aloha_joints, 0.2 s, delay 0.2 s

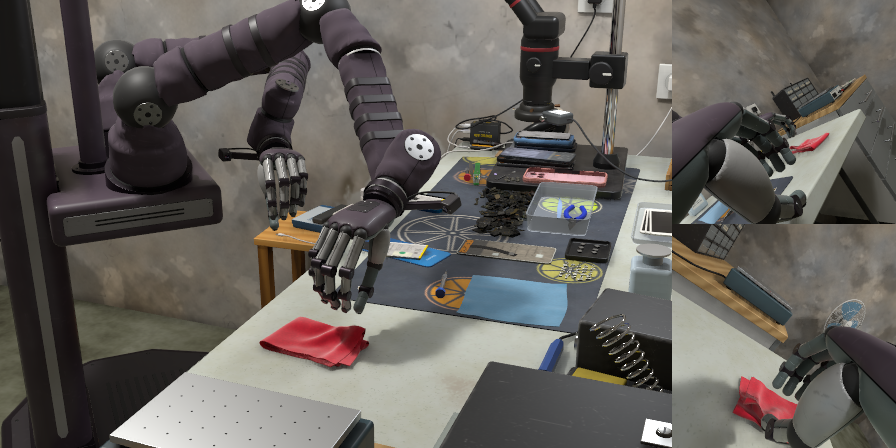R joints 6 58 -68 99 -35 44 127, 234 -763 55, -36 -26 -90, -72 -53 44, 30, tips 15 20 140, 21 65 140, 4 65 140, -13 65 136, -28 68 121. L joints -8 90 64 106 24 -12 -107, 225 -434 75, -17 -65 -74, 9 74 -67, 30, tips 15 -20 140, 21 -65 141, 4 -65 141, -13 -65 136, -27 -68 121. Torso joints 429. Camera -153 -1778 564, 32 88 -34, 94 -35 -3
[-0.135, 1.566, 1.124, 1.842, 0.412, -0.215, -1.864, 0.26, 0.015, -0.020, 0.140, 0.021, -0.065, 0.141, 0.004, -0.065, 0.141, -0.013, -0.065, 0.136, -0.027, -0.068, 0.121, 0.108, 1.010, -1.187, 1.736, -0.618, 0.764, 2.210, 0.26, 0.015, 0.020, 0.140, 0.021, 0.065, 0.140, 0.004, 0.065, 0.140, -0.013, 0.065, 0.136, -0.028, 0.068, 0.121, 0.429]

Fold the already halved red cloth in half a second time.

[-0.135, 1.566, 1.124, 1.842, 0.412, -0.215, -1.864, 0.26, 0.015, -0.021, 0.140, 0.021, -0.065, 0.141, 0.004, -0.065, 0.141, -0.013, -0.065, 0.136, -0.027, -0.068, 0.121, 0.106, 0.777, -1.169, 1.810, -0.610, 0.647, 2.036, 0.26, 0.015, 0.020, 0.140, 0.021, 0.065, 0.140, 0.004, 0.064, 0.140, -0.013, 0.065, 0.136, -0.028, 0.068, 0.121, 0.429]
